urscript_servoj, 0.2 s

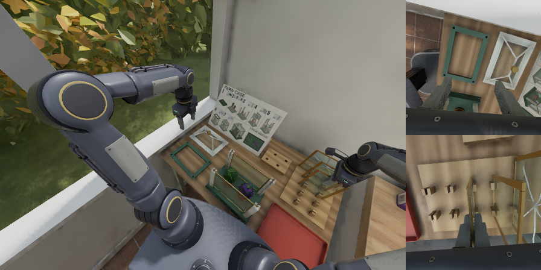R joints 18 33 7 87 -27 60 -74, 501 -343 144, -1 1 -100, 97 -25 -2, 4. L joints 10 7 6 99 -21 74 -96, 402 318 285, 0 0 -100, 99 -12 0, 68. Torso joints 531. Base. Camera 40 37 740, 56 31 -77, 48 -88 0
servoj([0.3165, 0.5760, 0.1228, 1.5124, -0.4732, 1.0448, -1.2938]) # right
rq_move(247) # right
servoj([0.1815, 0.1183, 0.0976, 1.7201, -0.3739, 1.2872, -1.6719]) # left
rq_move(96) # left
set_torso([0.531])
set_base([0.000, 0.000, 0.0000])

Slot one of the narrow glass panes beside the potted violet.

servoj([0.3112, 0.5577, 0.1271, 1.5046, -0.4664, 1.0722, -1.2982]) # right
rq_move(255) # right
set_base([0.000, 0.000, 0.0006])
